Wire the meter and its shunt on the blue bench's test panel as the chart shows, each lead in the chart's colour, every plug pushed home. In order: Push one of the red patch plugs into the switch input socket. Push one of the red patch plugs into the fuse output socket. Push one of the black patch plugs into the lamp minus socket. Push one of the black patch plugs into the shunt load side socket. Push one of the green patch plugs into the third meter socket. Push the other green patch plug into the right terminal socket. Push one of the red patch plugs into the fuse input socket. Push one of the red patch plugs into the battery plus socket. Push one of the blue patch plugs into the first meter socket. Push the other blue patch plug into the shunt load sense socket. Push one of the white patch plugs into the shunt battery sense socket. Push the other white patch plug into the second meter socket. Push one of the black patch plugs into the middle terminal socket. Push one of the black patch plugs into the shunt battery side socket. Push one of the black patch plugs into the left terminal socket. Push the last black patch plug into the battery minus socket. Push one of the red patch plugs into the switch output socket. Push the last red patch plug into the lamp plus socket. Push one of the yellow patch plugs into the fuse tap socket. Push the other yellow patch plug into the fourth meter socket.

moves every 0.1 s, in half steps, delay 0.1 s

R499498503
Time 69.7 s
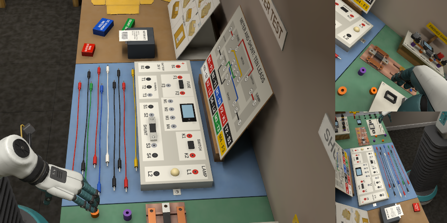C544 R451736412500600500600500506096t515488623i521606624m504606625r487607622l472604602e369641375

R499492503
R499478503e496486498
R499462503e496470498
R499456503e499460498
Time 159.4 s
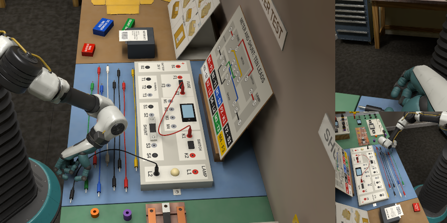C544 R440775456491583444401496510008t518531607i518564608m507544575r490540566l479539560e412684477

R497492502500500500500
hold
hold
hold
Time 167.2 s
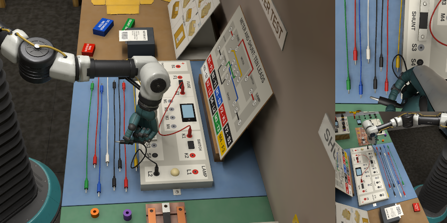C544 R483746468452558434529581550000t517535606i520557608m507545563r490543556l478542551e422685489

R521496515486528473500t502508497i501491495
R520498513486528473500
R519500512486528473500
R519502512488526472500
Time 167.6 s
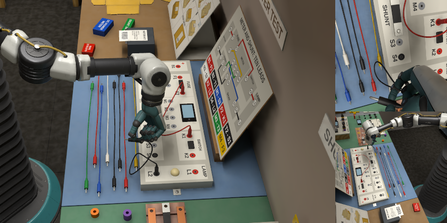C544 R488746470450561438552578535000t518535606i520556608m507545563r490543556l478542551e422685489

R518502510486526471500
R518502510486526471500
R515506509489528471500
R514510510489526471500
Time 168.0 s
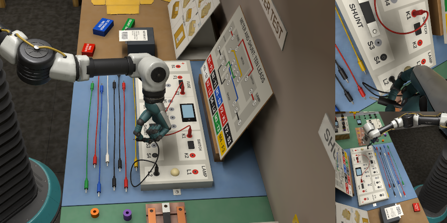C544 R493747472451565441571569517000t518535606i520556608m507545563r490543556l478542551e421685488

R511512507488526470500
R510512508488526470500
R506514506490526469500
R506518506490526469500
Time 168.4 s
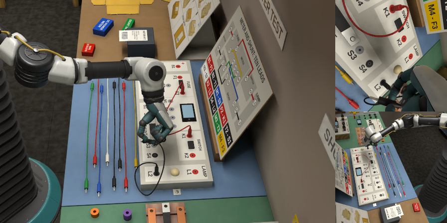C544 R497751474455570445584554498000t518535606i520556608m507545563r490543556l478542551e420687487

R502518503491526470500
R500520504491526470500
R499520503490524469500
R497522502492524468500
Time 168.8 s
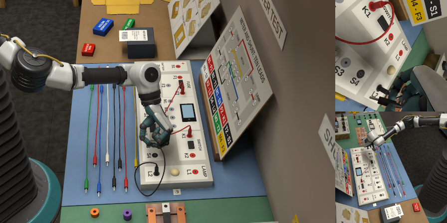C544 R498756474460576448592534480000t518535606i520556608m507545563r490543556l478542551e418691486

R497522502492524468500
R495520503492522468500
R496518505493520469500t502509496i500491494
R495514503495516473500t502508496
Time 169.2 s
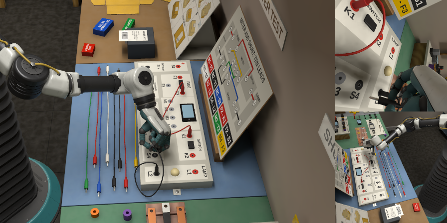C544 R499761475469580449593512464000t518535606i520556608m507545563r490543556l478542551e415697486

R495510503496512479500i500492495
R495506503498508485500
R496512500
R496518498
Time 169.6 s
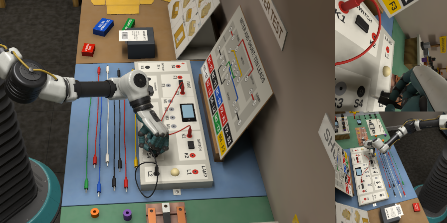C544 R499764475476583450590499457000t518535606i519556608m507545563r490543556l478542551e412701486

R494520494
R491516494
R494506494
hold
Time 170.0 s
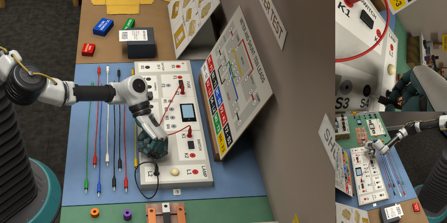C544 R498768474477583449590499457000t518535606i519556608m507545563r490543556l478542551e411705488

Rt501509496i502491495
Rt501508496i502492495
Rt501508497
R499496506496502500500t502511495i502489493
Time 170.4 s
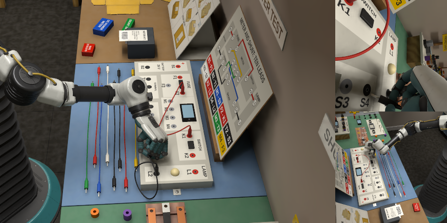C544 R498768473477583450590499457000t518536606i519556608m507545563r490543556l478542551e411705488

R501492509488502500500t501508497i501492495
R503492512487502501500
R503496512490502504500t502510495i501490494
R501500509t502508496i501492495
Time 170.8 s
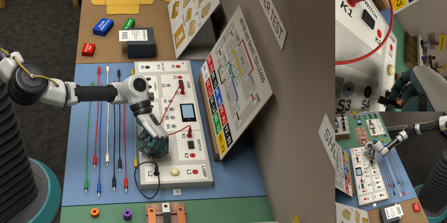C544 R499768475475580445590497456000t518535606i520556608m507545563r490543556l478542551e411709492

R499502506
R498504504499500498500
R499502506t501509496i500491495
R500500507497500499500t502511495i501489494
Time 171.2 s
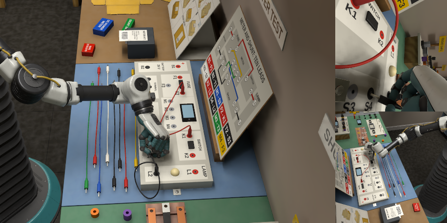C544 R499769476475579444589497455000t518536606i520556608m507545563r490543556l478542551e412712495

R501494509t501508497i501492496
R503492512496500500500
R504492514493500500500t502510495i502490494
R502494515493500500500t502508496i502492495
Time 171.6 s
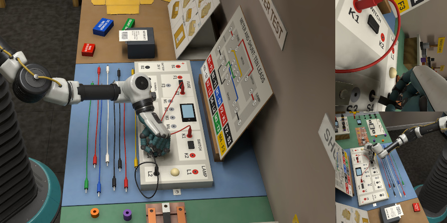C544 R500768477475578443589496455000t517535606i519556608m507545563r490543556l478542551e412713498

R504494518492498498500t502510495i502490494
R507496519490498499500t502512494i502489493
R506498517491498501500t502514493i502487491
R505500516494498501500t502516491i503485490
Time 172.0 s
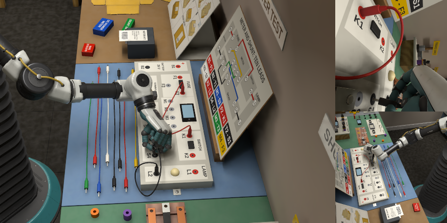C544 R501768480475574438590493456000t517535606i518556608m507545563r490543556l478542551e413716503

R502500511t502518489i503483488
Rt503519489i502482488
hold
hold
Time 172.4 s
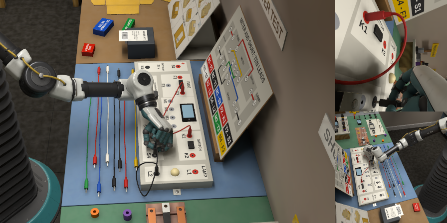C544 R502768481475573436590493457000t516536606i519557609m507545563r490543556l478542551e414718507

R498498504
R498500504499500498500t505526482i505475480
R495502503499500494500t506528479i506473477
R495504503497500492500t506529478
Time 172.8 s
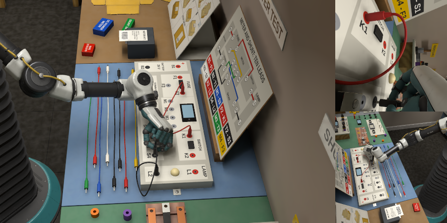C544 R502768481476573436590492457000t516536607i519557609m507545563r490543556l478542551e414718507

R495504503496498490500i507472476
R497506502496498490500
R497510502495494489500
R497514502496486490500
